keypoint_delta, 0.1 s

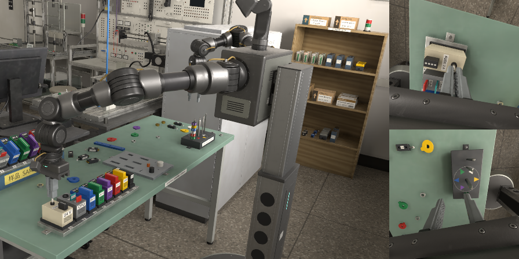R 45 518 2114, 0 100 0, 96 0 -28, 39. L -411 646 1162, 0 100 0, -89 0 46, 5. Base. Camera 761, 3 31 95, 100 -9 0

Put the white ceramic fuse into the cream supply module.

L500502500504500498496501502 B500500500
